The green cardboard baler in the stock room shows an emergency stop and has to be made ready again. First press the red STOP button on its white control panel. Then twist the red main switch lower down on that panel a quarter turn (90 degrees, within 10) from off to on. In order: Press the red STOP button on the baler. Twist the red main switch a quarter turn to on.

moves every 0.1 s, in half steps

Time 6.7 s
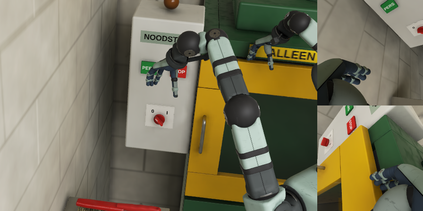C526 R602665679501600500436501577081t513490603i518589604m503590605r489590602e663646623 L518665612500600499564499423081t513510603i518411604m503411605r489410602e565647545

R503500497 L503500497
L504502507504498496500t500497501i500503501m500504500r500504500
L506508524512494492500t500493501i500507501m500507500r500507500
L509516549519490485500t500490501i500510501m500510500r500510500e475510499
L511524568525488480500t500489500i500511500m500511500r500511500
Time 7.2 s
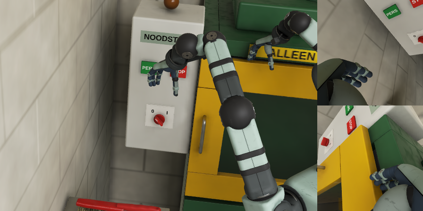C526 R603665678501600499436501577081t513490603i518589604m503590605r489590602e663646623 L519667620508599509568502427071t513502605i518420606m503419605r490418602e562648545

L513528580531486477500t500489500i500510500m500511500r500511500
L513530583534484475500t500489500i500510500m500511500r500511500
L513528580535482473500t500489500i500511500m500511500r500511500
R503498497 L515528579535482473500t500488500i500511500m500512500r500511500
L516528577535484473500t500489500i500511500m500512500r500511500
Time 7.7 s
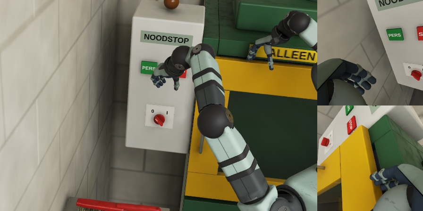C526 R602665679501600499436501577081t513490603i518589604m503590605r489590602e663646623 L523675643526588540579505439037t513486605i518436606m503436605r490436602e550655546

L517530579535484473500t500490500i500511500m500512500r500511500
L517530579537482475500t500490500i500506500m500505500r500510500
L519530577537482475500t500497500i500506500m500505500r500505500
L519530575538482474500t500496500i500504500m500504500r500504500
L518530573538482474500t500496499i500504499m500502499
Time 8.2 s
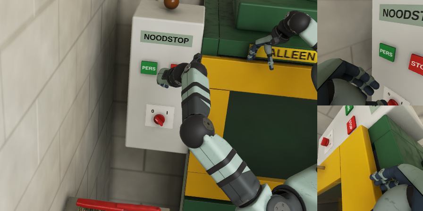C526 R602665679501600499436501577081t513490603i518589604m503590605r489590602e663646623 L528682664535563570589502454017t513476605i518447606m503447605r490447602e540666551

L518530573538482474500t502481494i500511496m500506498
L519530572538482474500t500498500i500501500m500501500
L519528569541482474500t501491497i500505498m500503499
L518524567541482474500t499508503i500495502m500498501
L516520559538482476500
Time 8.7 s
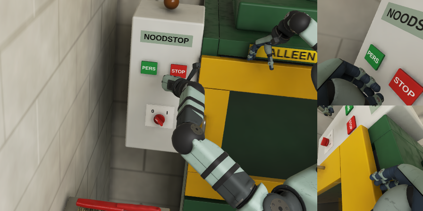C526 R602665679501600499436501577081t513490603i518589604m503590605r489590602e663646623 L532688684532526591595494468006t513469603i518451604m503449605r490448602e536678562

L513514547531486480500t499507502
L511506542520490487500
L508500541
L507498540
L505500536
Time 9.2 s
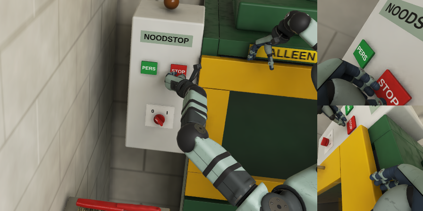C526 R603665679501600499436501577081t513490603i518589604m503590605r489590602e663646623 L533689696528513595596490473013t513474605i518448605m503448605r490448602e540684573

L506500530
L505498523
L502498517
L502498511
L505498512
